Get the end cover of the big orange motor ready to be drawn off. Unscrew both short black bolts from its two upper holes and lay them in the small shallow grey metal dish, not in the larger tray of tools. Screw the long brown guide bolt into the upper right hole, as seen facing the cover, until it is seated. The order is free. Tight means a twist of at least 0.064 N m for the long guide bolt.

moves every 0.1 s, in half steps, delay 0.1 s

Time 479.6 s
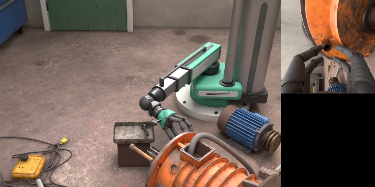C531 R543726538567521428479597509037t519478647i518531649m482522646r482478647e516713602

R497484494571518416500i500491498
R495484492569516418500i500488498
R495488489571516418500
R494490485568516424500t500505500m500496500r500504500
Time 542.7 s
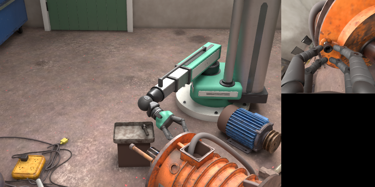C531 R541729538566525429434564461026t519479645i518521647m482510644r482491644e515713601

Ri500502500
Rt500502500
Rt500504500
Ri500503500
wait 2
Rt500503500
hold
Ri500502501
Rt500503499
Ri500502501
hold
R500500498506502495500t499504499
R504496500530512466500t499504498
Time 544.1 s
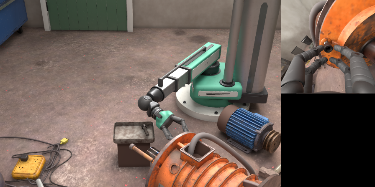C531 R541729538566525429434565462025t519482645i518522647m482510644r482491644e515713601

R508490501557522435500
R508486501568524420500t500504498
R504484500569524416500
R502486498569524416500i500499500
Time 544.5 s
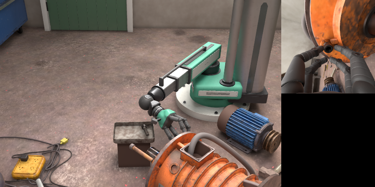C531 R543726538567522429471596503025t518482644i518524647m482510644r482491644e516713602

R499486494569522416500
R497488492571520416500t501505499
R495488492571518414500t501505499
R493490491571516416500
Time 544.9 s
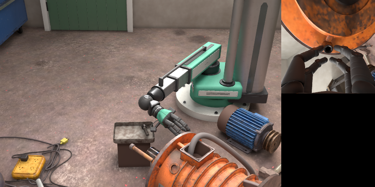C531 R542723537567516428535579550024t519483644i518523647m482510644r482491644e515713602

R491492491568514422500t500497501i500495499m500501502r500499502
R495496494545508451500t499496502i500494500
Rm500500502r500500502
Ri500495500m500498501
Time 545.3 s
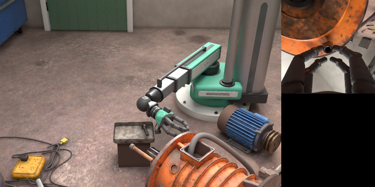C531 R541721535568513428566531568024t519480646i518519647m482512646r482490646e513713600

R500498500t500505499i500493497m500495498r500505498
Rt500515494i500480491m500482491r500518491
Rt500523490i500468483m500472483r500528483
Rt500523489i500466481m500473483r500527482
R500500500495500507500i500465481m500473483r500527483
